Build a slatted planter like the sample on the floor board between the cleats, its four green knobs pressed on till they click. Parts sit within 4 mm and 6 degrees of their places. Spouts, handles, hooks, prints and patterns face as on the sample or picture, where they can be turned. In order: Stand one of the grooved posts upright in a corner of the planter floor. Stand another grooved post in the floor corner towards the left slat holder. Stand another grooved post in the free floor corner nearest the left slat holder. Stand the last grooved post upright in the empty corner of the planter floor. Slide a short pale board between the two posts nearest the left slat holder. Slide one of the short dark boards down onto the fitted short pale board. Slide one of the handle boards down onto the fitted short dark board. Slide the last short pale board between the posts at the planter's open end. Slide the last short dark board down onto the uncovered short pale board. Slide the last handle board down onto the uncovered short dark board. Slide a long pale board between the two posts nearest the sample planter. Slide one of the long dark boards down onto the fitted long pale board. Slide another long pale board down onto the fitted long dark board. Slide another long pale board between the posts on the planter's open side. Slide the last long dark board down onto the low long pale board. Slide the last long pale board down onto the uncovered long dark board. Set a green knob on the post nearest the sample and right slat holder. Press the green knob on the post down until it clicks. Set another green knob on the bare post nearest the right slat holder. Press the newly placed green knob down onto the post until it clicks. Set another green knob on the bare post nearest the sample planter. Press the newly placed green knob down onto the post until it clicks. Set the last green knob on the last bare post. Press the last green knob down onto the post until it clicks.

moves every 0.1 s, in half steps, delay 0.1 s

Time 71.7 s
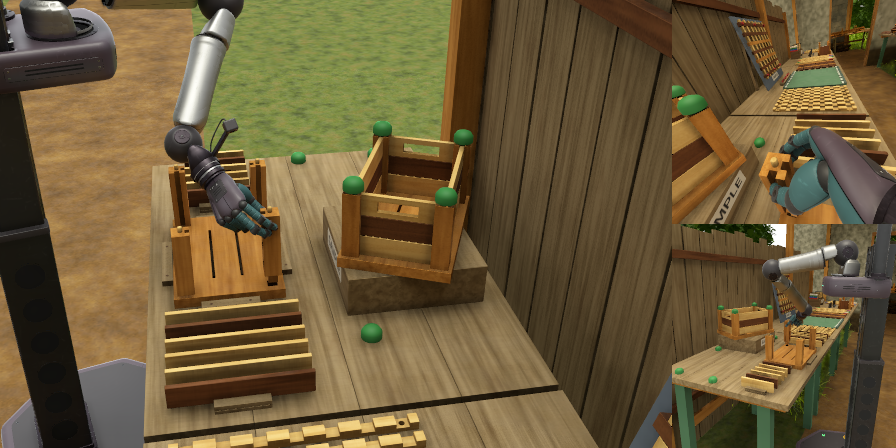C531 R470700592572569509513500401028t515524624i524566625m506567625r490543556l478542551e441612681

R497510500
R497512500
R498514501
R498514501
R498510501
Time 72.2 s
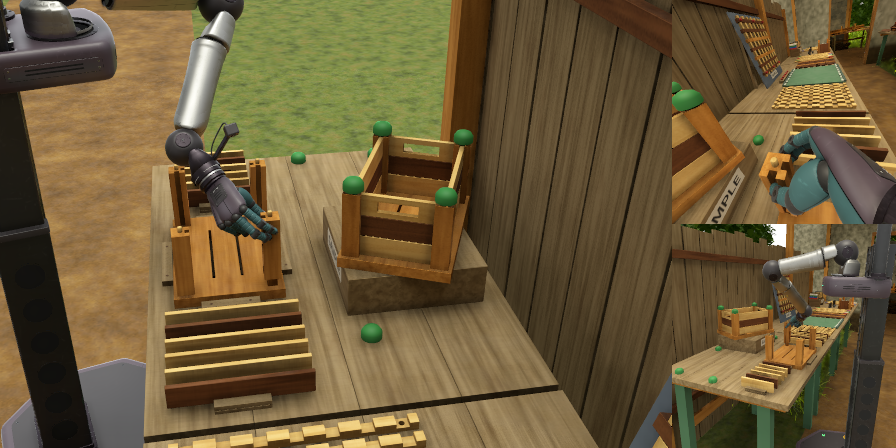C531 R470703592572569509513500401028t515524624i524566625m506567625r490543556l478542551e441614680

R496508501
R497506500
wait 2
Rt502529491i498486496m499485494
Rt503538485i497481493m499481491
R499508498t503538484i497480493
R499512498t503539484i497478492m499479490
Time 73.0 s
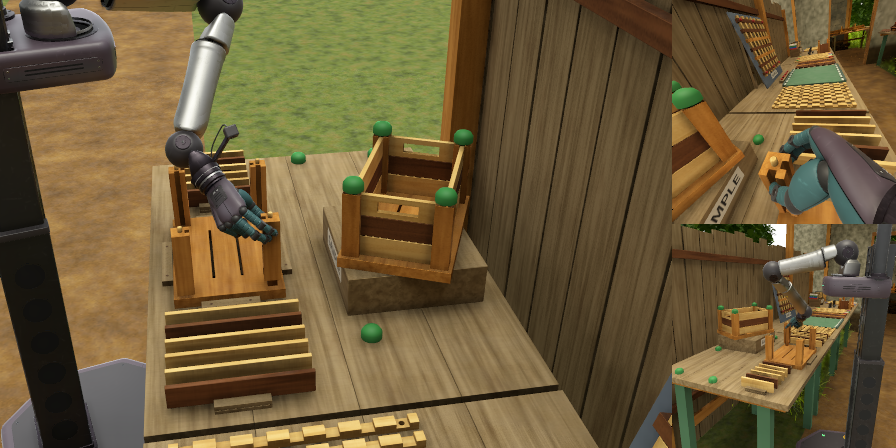C531 R470703592572569509513500401027t516525624i524566625m506567625r490543556l478542551e440614680

R500522500t503538484
R500530500
R500536500
R500540500
R500538500
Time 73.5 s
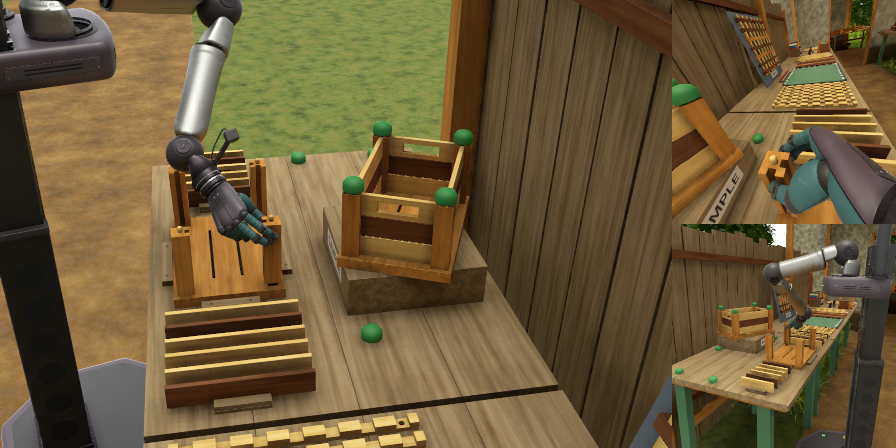C531 R471706592572569509513500401026t517526624i524567625m507567625r490543556l478542551e440617680

R500532500
R498524501t503539483m498479491
hold
R501522502
hold
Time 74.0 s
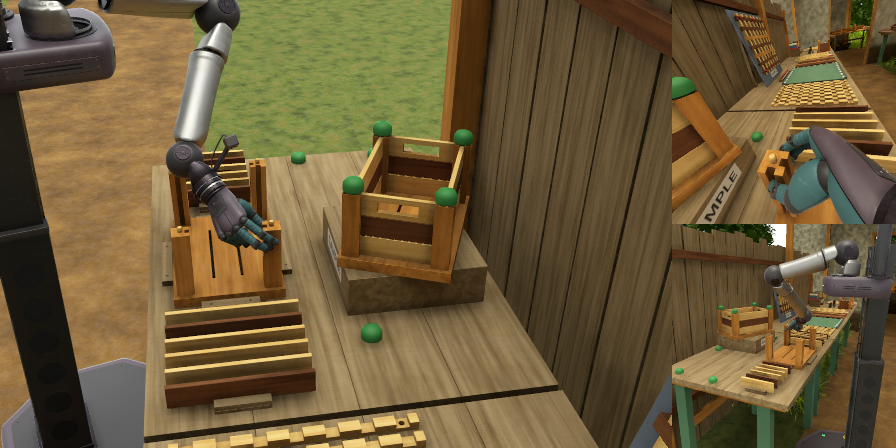C531 R470708591572568509513499401026t519527624i525567625m507567625r490543556l478542551e439619679

hold
R501514502t500520494i498489497m499489496
R500508500501500502500t499500500i500499500m500499500
R500504500500500500500t500498500i500502500m500502500
R502498499t499496500i500504500m500504500
R500494497t499492500i500511500m500510500r500499502l500499501
Rt497490501i499510500m500510500r500497503l500500503
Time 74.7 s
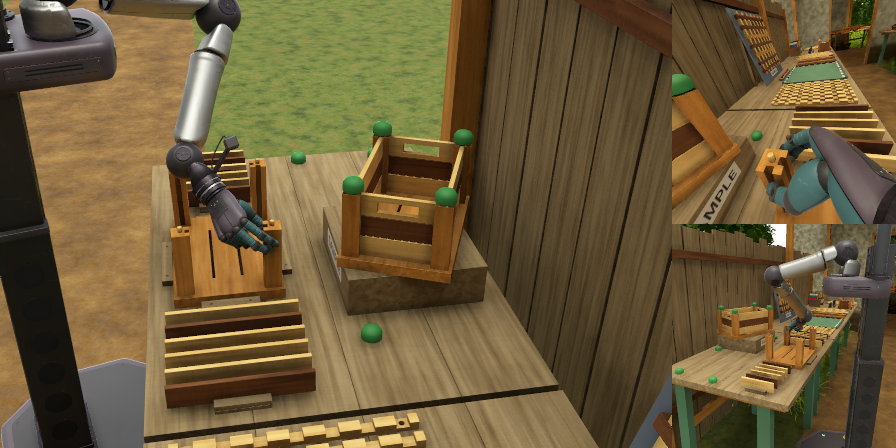C531 R471709592572569509513499401034t518522624i525570626m507571625r490543556l478542551e439619680

R497496497t497491501i499506500m500506500r500498506l500499503
Rt497497501r500499504l501498506
Rt499501500
Rr500501504l500500503
Rl500500502
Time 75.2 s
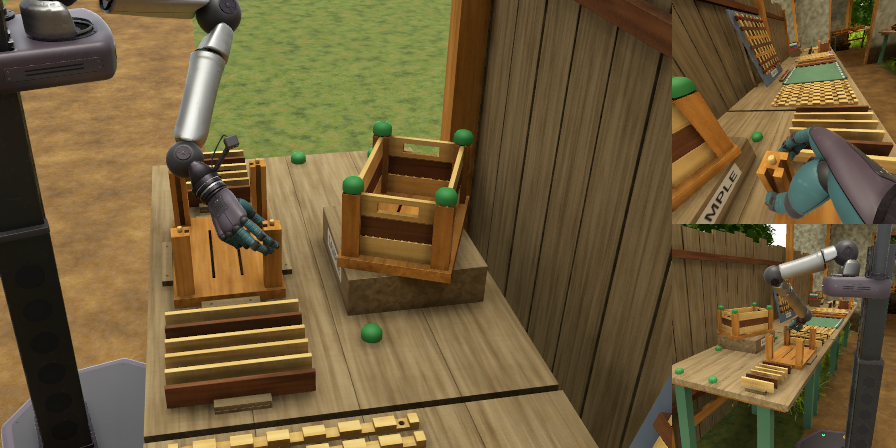C531 R471708591572568509513499401050t515514625i524579626m507578625r490541562l479539557e439619680

Rr500500502
R494496500r500500502
R487488498r500499501
R475476498l501499501
R459460499
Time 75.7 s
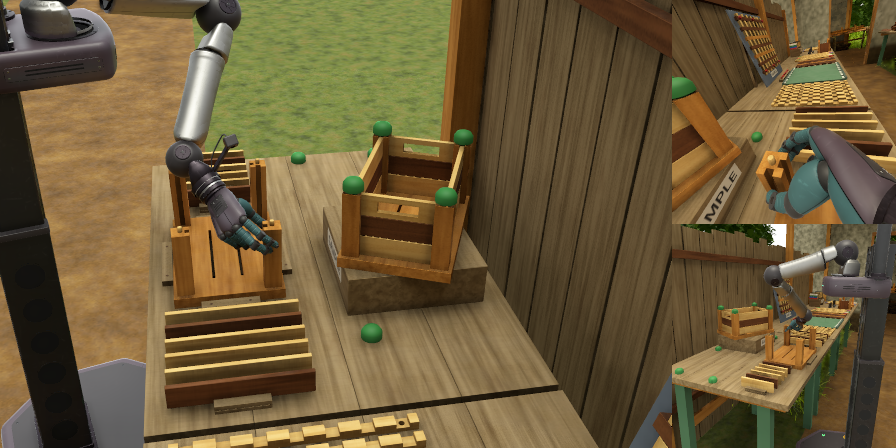C531 R470707591572569509513499401049t515515625i524579626m507578625r490541565l478540559e439618680

R448450511500500503500t500512500i500487500m499488500
R443446526500500506500
R444450549498498510500t500512500i500489500m500488500
R450456576499498514500t500504500i500501500
R455462598497498518500t500502499i499497499m500498499e457418585
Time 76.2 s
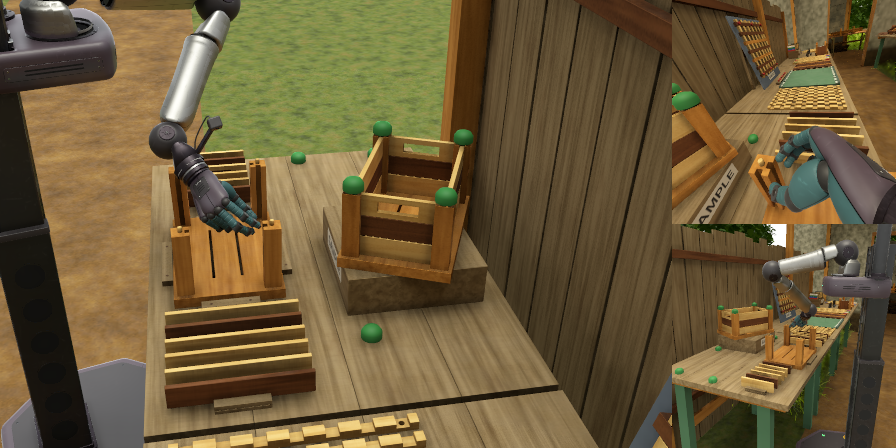C531 R459698596570571508513499401024t516527625i524566626m506566626r490540566l479539560e437611688

R458470616497498521500t500509497i499494498m500495498r500500499l500501498
R460474628497498524500t499501500i500497500m499500500r500500501l500501500
R463480634497498524500m500501501
R463482636498498525500r500500501l500500501
R463488636497498527500
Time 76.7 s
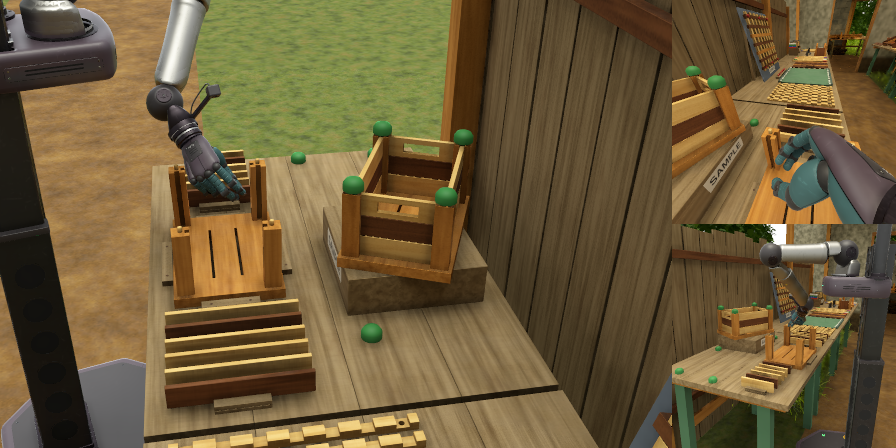C531 R451692621558581507514499401020t515529624i524564626m506564625r490540566l479540559e421591709

R464490635497498527500
R461494635497498527500
R463498634498498525500
R463504634498498525500
R463514634498498525500e283536538
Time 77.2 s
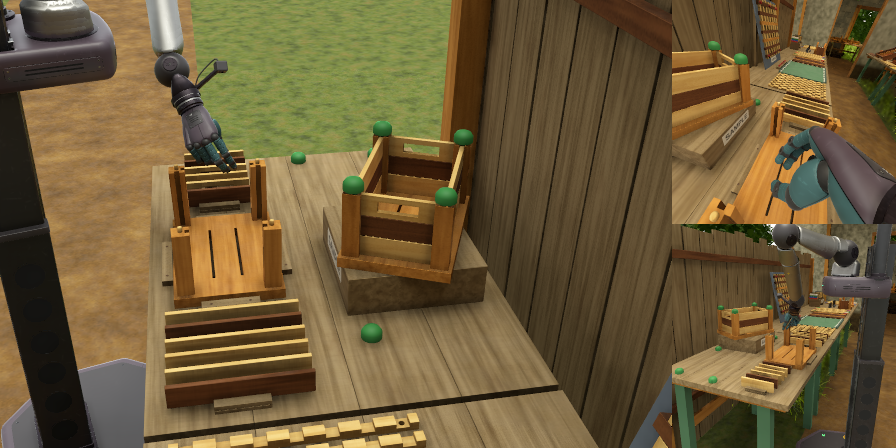C531 R443691648542590506516499401021t515528625i524565626m506565626r490540566l479539560e385580725

R464524629498498525500e313544520
R466536625497498527500e364544505
R470546617497498527500e411540498
R471560613497498527500e448542498
R472572607495498525500
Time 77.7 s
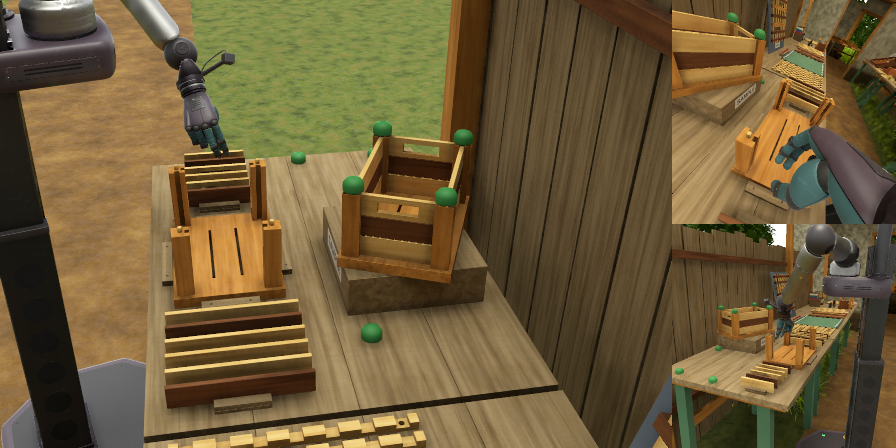C531 R436698675525597505517500401021t515528625i524565626m506565626r490540566l479539560e357590728

R473580606495498525500
R473588603498498525500
R475586596498500525500
R477580586498500523500
R481564570497498518500
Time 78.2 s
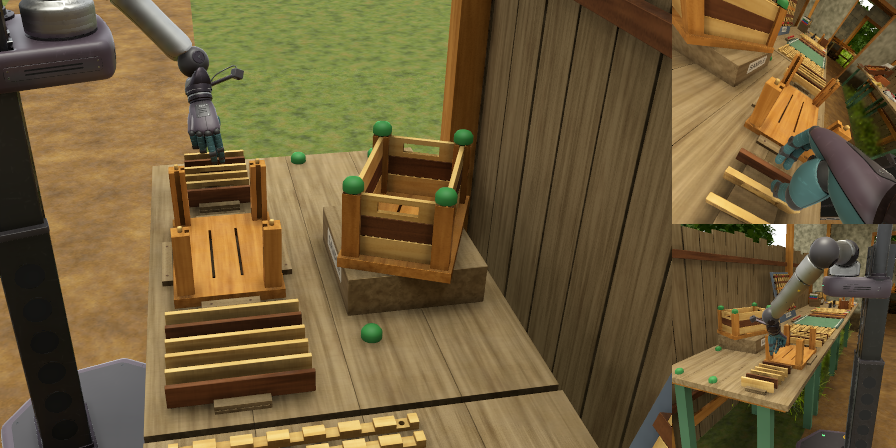C531 R430715696508600502518501402021t515528625i524565626m506565626r490540566l479539560e358601727

R485546550501498513500
R490528528
R495514512501500504500
hold
hold
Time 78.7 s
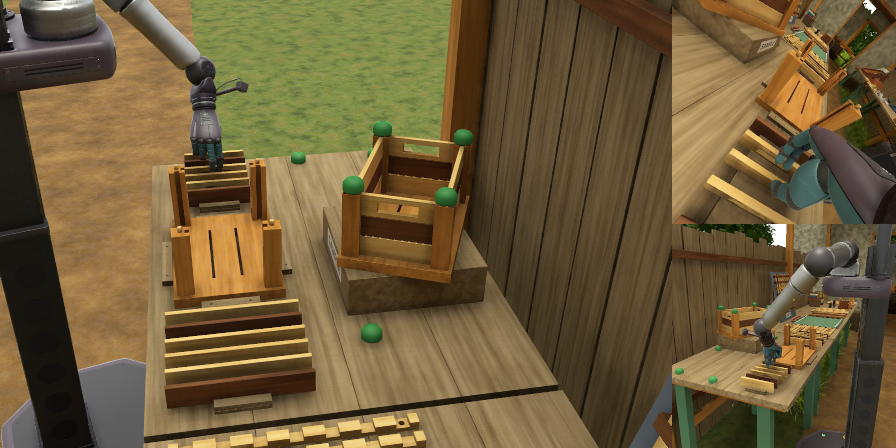C531 R428723705501600501518501402021t515528625i524565626m506565626r490540566l479539560e360605727

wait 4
R500498497
hold
hold
R498498501
R498498510
R494496524
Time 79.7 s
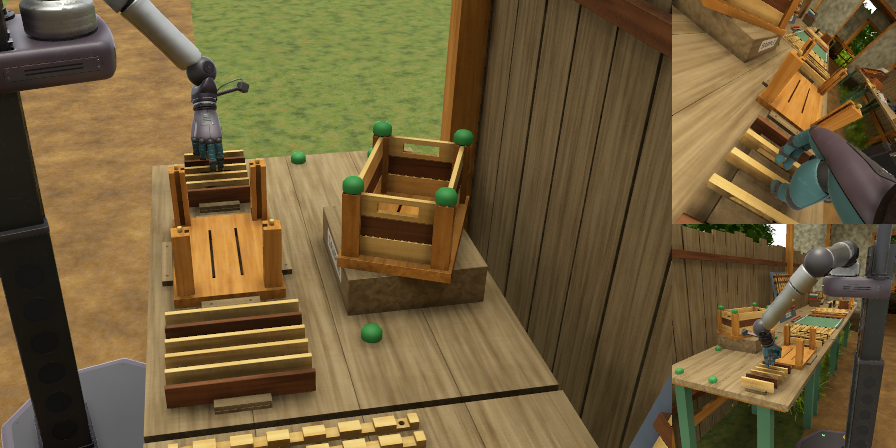C531 R428723706500600501518501402021t515528625i524565626m506565626r490540566l479539560e361605727

R492496533
R490496540
R492496539
R492500533
R494502524
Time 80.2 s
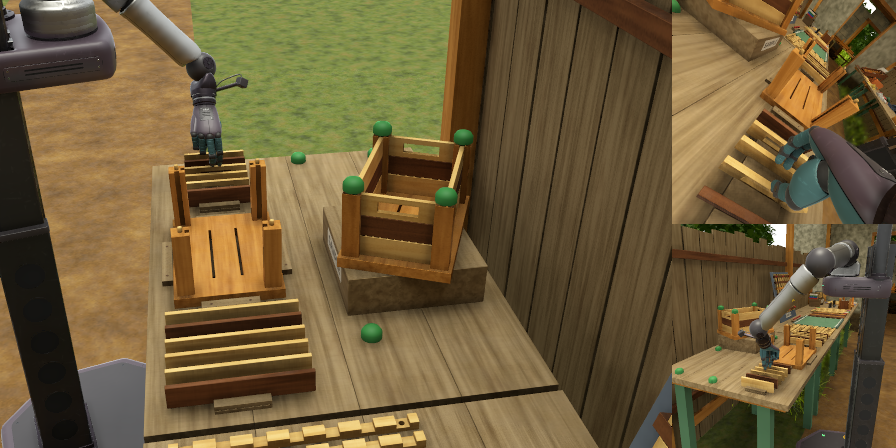C531 R426722713500600501518501402021t515528625i524565626m506565626r490540566l479539560e359606727

hold
R498500504
hold
hold
R499510498
R497520500498500501500
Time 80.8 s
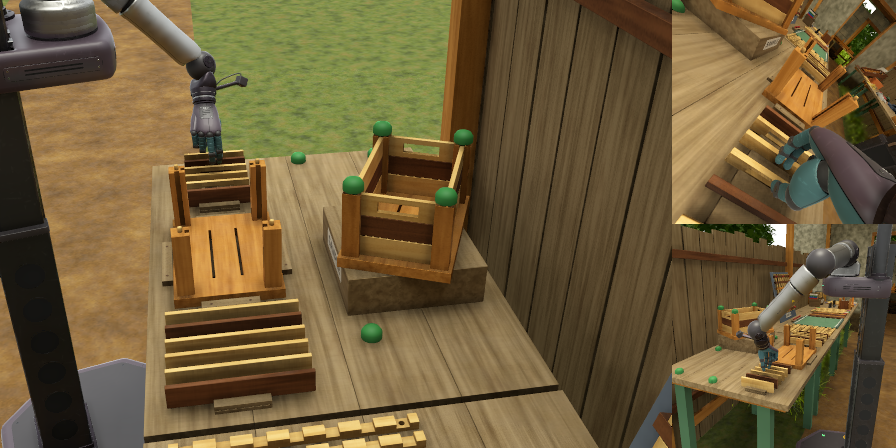C531 R426723715500600501518501402021t515528625i524565626m506565626r490540566l479539560e359606727

R497534500
R499542498t500506500i500494500m500494500
R499540498
R499530496t500506500i500493500m500494500
R499516498t500505500i500493500m500494500
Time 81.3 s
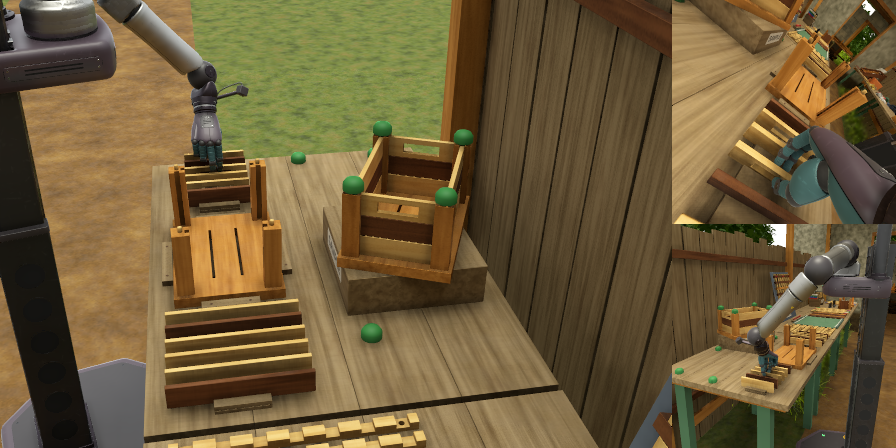C531 R426730716500600500518500402010t515534625i524559626m506559626r490540566l479539560e361613725

Rt500505500i500493500m500494500
R499502498t500500499i500493499m500494499
Rt500503499i499497499m500498499
Rt501511497i498495498m500497498r500500498l500500499
Rt502520494i498494497m499495497r500500497l500500497
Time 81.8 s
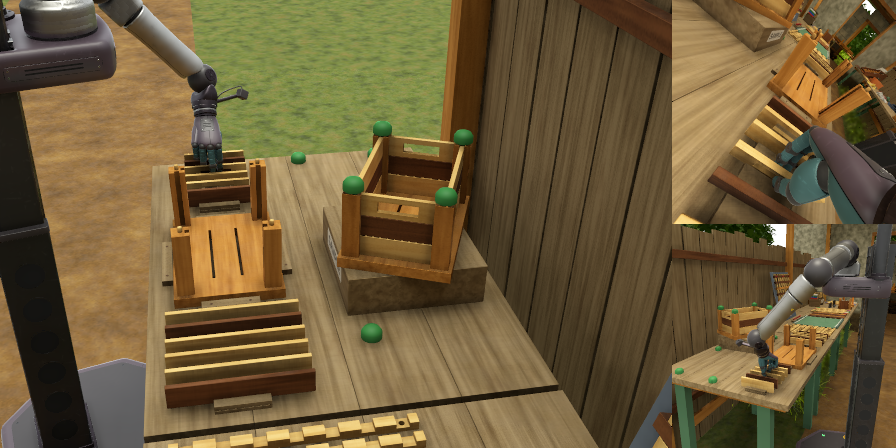C531 R426731716500600501518501402002t515536624i524553626m506554625r490540566l479539559e362614725

Rt503521492i498491496m499492496l501500497
Ri498491496r500500497
Rt501506498i499496499m500498499r500500499
Rt500498501i499500500m500501501r500500501l499500501
Rt500496501i500502500m501504501r500500502
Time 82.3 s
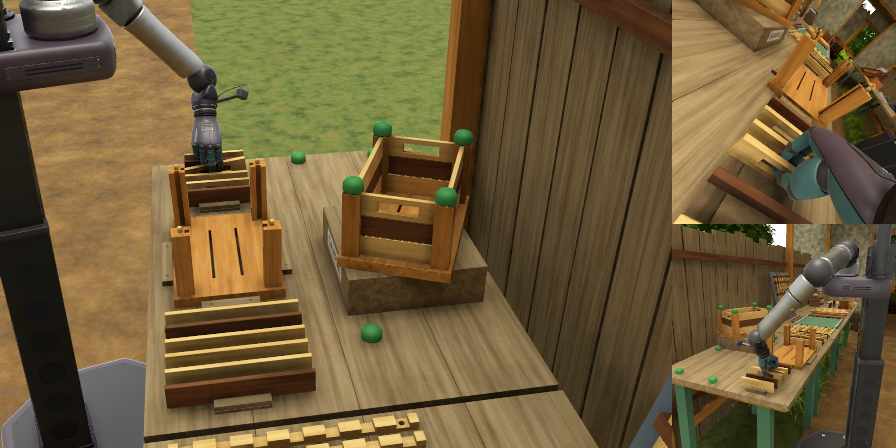C531 R426731716500600501518501402000t515543623i524552625m506551624r490540563l479539557e362614725

Rt500495501i500504500m500506501
Rt500489500i500513500m500512500r500500501l500500501
Rt500490500i500511500r500500501l501500501
Rt500491500m500508500l501500501
Rt500495501i500503500r500500501l501500501
